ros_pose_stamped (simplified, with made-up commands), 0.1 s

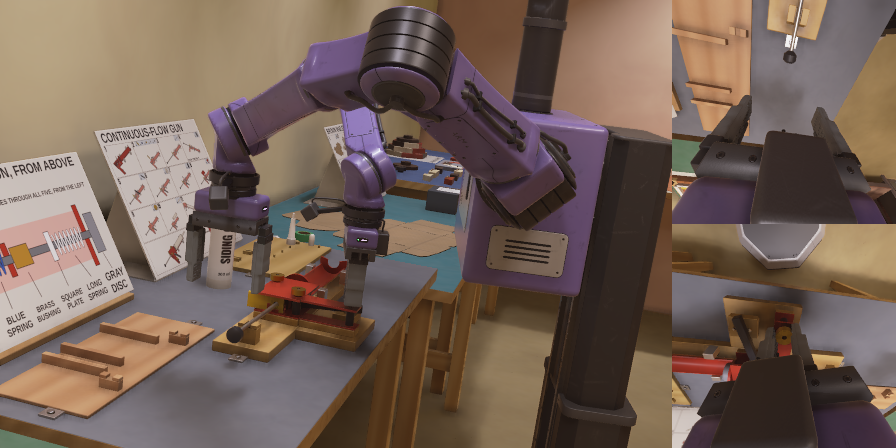R 288 -7 79, 0 0 -100, -13 99 0, 23. L 460 210 145, -1 -1 -100, -98 19 0, 87. Base. Camera 227 1367 492, 7 -98 -21, -99 -10 12
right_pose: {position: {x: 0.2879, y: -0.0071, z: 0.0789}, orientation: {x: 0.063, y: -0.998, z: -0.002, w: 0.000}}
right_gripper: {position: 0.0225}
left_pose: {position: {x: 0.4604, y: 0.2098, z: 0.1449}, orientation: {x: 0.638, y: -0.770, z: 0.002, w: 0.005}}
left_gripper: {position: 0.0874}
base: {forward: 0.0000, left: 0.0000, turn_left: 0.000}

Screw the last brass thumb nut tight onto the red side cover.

right_pose: {position: {x: 0.2881, y: -0.0070, z: 0.0789}, orientation: {x: -0.217, y: -0.976, z: 0.001, w: 0.002}}
right_gripper: {position: 0.0152}
left_pose: {position: {x: 0.4606, y: 0.2100, z: 0.1449}, orientation: {x: 0.638, y: -0.770, z: 0.002, w: 0.005}}
